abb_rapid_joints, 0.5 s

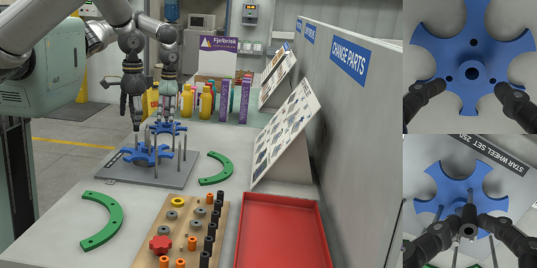R joints 127 11 -102 127 -65 24 85, 352 7 145, 5 1 -100, -53 85 -2, 13, tips 0 -17 145, 23 87 140, 0 14 146, -23 87 140. L joints 131 75 -129 134 -84 8 66, 364 358 61, 0 -1 -100, -16 99 -1, 48, tips 0 34 145, 23 -102 129, 0 -32 147, -23 -102 129. Torso joints 673. Base. Camera 704 -1021 495, -13 93 -34, 98 16 6
T_ROB_R: MoveAbsJ [127.5,11.4,-101.5,126.7,-65.0,24.1,85.5], vmax, fine, tool0;
T_ROB_R: g_MoveTo 13.2;
T_ROB_R: Set_thumb [0.0,-17.1,144.7];
T_ROB_R: Set_index [23.0,87.2,140.4];
T_ROB_R: Set_middle [0.0,13.8,146.2];
T_ROB_R: Set_ring [-23.0,87.3,140.4];
T_ROB_L: MoveAbsJ [131.1,75.1,-128.7,134.4,-83.9,8.1,65.5], vmax, fine, tool0;
T_ROB_L: g_MoveTo 48.3;
T_ROB_L: Set_thumb [0.0,34.2,144.7];
T_ROB_L: Set_index [23.0,-102.4,128.8];
T_ROB_L: Set_middle [0.0,-31.8,146.9];
T_ROB_L: Set_ring [-23.0,-102.4,129.4];
Set_torso [672.6];
Set_base [0.0,0.0,0.0];

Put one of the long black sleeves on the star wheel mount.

T_ROB_R: MoveAbsJ [126.2,11.3,-102.3,127.0,-64.6,22.8,85.6], vmax, fine, tool0;
T_ROB_R: g_MoveTo 0.0;
T_ROB_R: Set_thumb [0.0,-14.1,143.8];
T_ROB_R: Set_index [23.0,87.7,140.0];
T_ROB_R: Set_middle [0.0,8.4,144.5];
T_ROB_R: Set_ring [-23.0,87.7,140.0];
T_ROB_L: g_MoveTo 48.2;
T_ROB_L: Set_thumb [0.0,33.4,145.5];
T_ROB_L: Set_index [23.0,-102.0,129.1];
T_ROB_L: Set_middle [0.0,-31.6,146.9];
T_ROB_L: Set_ring [-23.0,-101.9,129.9];
